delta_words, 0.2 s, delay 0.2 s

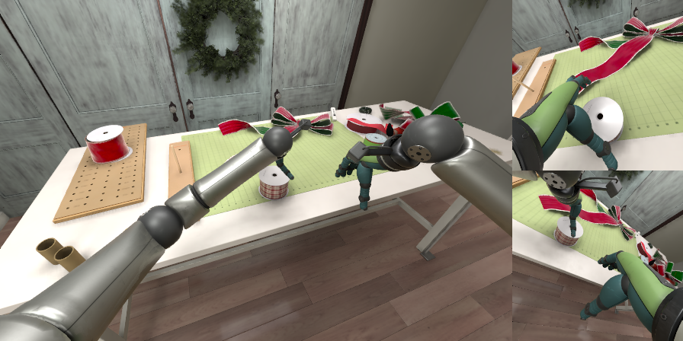R 238 352 381, 0 100 0, -14 0 99, 96, tips 15 -12 123, 21 106 124, 4 106 125, -13 107 122, -28 104 102. L 73 431 572, 32 93 19, 52 -1 -86, 96, tips 15 36 106, 21 -130 107, 4 -130 108, -13 -131 105, -30 -124 85. Camera 544, 0 62 79, 100 0 0

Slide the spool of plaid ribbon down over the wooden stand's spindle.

R right 0 L down 27 near 1t500500501i500501500m500500500r500501501l500500499
